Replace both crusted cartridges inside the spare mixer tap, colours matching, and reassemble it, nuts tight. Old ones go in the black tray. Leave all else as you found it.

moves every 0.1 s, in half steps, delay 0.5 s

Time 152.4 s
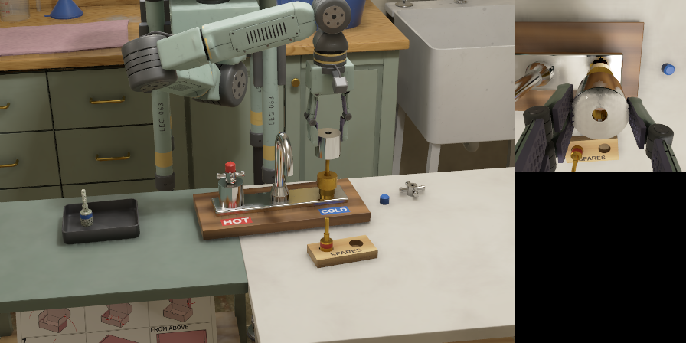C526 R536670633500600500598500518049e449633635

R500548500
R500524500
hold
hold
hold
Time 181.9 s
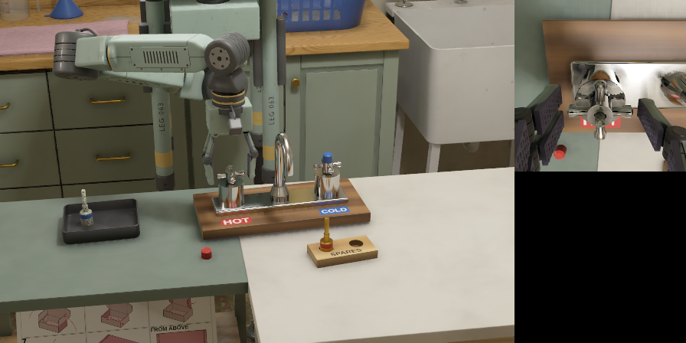C526 R487686624500600500598500518070e408638665

hold
hold
hold
hold
R500498500
R500484500
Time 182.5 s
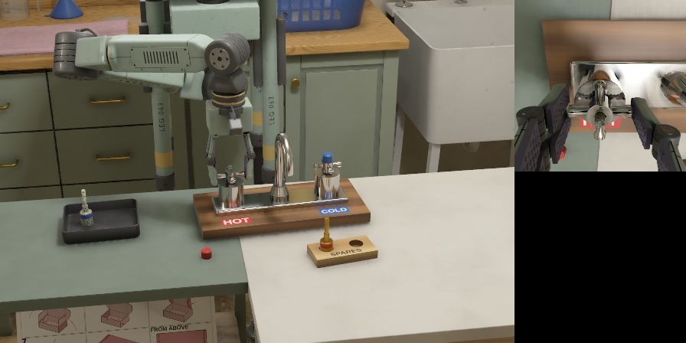C526 R487686624500600500598500518057e408638665

R500470500
R500456500
R500450500
R501446497
R503436489
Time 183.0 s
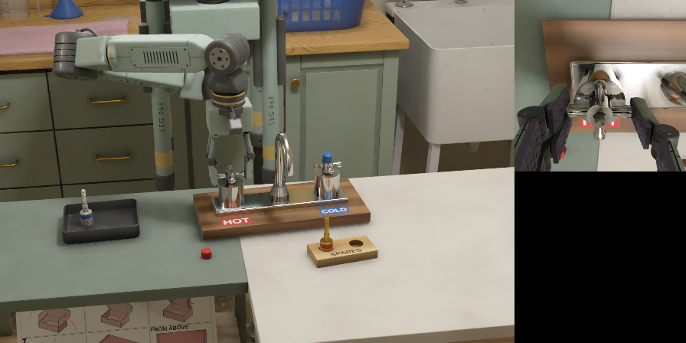C526 R487686624500600500598500518056e408638665

R513450460
R523478427
R530508406
R532518400
R531532403
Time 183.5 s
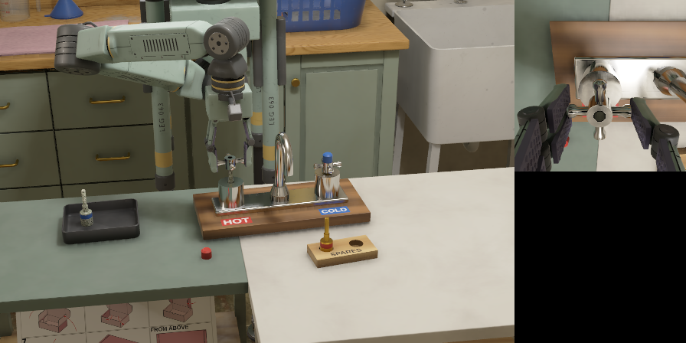C526 R487677624500600500598500518055e409634666

R529548408
R524570425
R517586442
R511600460
R508606476
